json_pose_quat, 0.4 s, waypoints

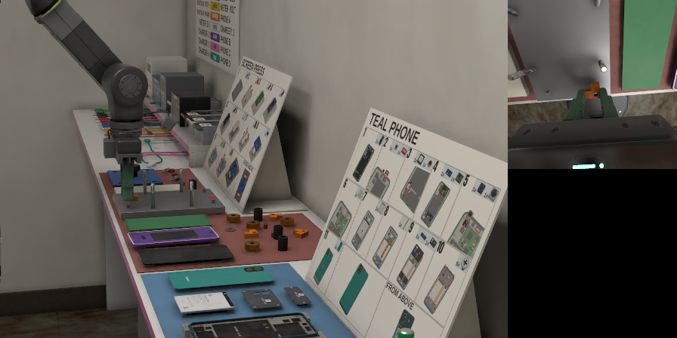R 425 -2 49, 0 0 -100, -2 -100 0, 25. Base. Camera 206 -1673 498, 27 93 -23, 96 -28 1
{"arm": {"position": [0.425, -0.002, 0.049], "rotation": [0.000, -1.000, 0.010, 0.001], "gripper": 0.025}, "base": [0.000, 0.000, 0.000]}

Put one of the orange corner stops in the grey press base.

{"arm": {"position": [0.425, -0.002, 0.036], "rotation": [0.001, -1.000, 0.011, 0.002], "gripper": 0.000}}
